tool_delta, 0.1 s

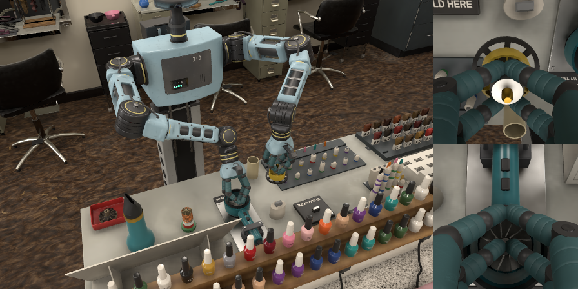R 45 851 803, 19 84 -51, -94 0 -35, 0, tips 19 -6 131, 19 7 131, -19 7 130, -19 -8 130. L 180 772 870, 0 100 0, -94 0 -35, 0, tips 20 5 128, 19 -7 129, -19 -9 129, -19 10 130. Base. Camera 929, -2 61 79, 100 4 0

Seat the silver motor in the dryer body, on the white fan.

R500501502500500500500t500503499i500496498m500494499r500504499 L502500500500500500500t498488493i500526484m500525485r500470482 B500500500
